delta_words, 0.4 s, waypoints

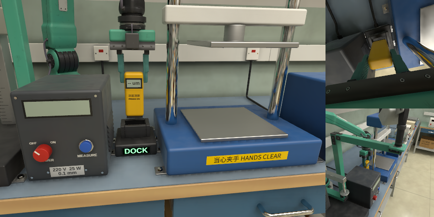R -76 103 581, 0 100 0, 100 0 9, 50. Camera 299, 0 31 95, 100 -1 0

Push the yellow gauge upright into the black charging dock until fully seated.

R down 10 tipaway 0 close 10
